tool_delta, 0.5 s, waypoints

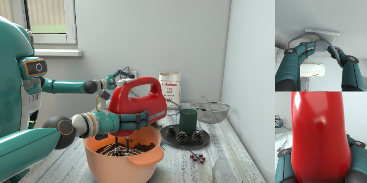R -13 234 602, 67 10 74, 74 -1 -67, 70, tips 0 -43 146, 12 43 147, -12 45 147. L -66 274 1287, 80 -8 59, -11 -99 1, 33, tips 0 25 144, 12 -25 146, -12 -26 146. Base. Camera 1195, 0 27 96, 100 0 0

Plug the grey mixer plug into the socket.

R501500500500501500485t500543486i500466492m500465493 L514499513498505501486t500461479i500532486m500533487 B500500500
